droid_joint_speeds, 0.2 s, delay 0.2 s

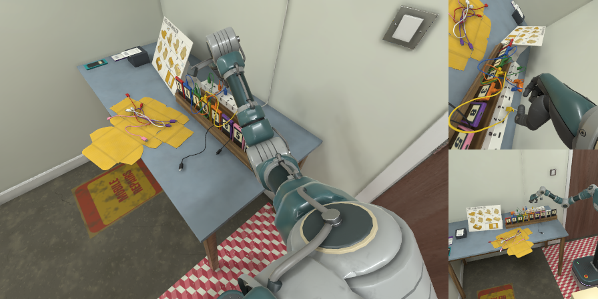R joints 44 29 5 81 3 -88 -12, 630 -478 1083, -8 -36 -93, 97 -23 0, 10, tips 17 28 107, 18 63 108, 6 43 74, -10 40 66, -21 39 60. Torso joints 792. Base. Head -39 50. Camera 114 -54 1509, 49 -40 -77, -63 -77 0

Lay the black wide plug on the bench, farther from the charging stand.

[0.02, 0.00, -0.01, -0.06, 0.00, 0.03, -0.01, 0.93, 0.000, 0.002, 0.008, -0.005, 0.019, 0.005, -0.005, -0.004, 0.002, 0.000, 0.000, 0.000, 0.000, 0.000, 0.000, 0.000, 0.029, -0.042, 0.15, 0.00, 0.00]
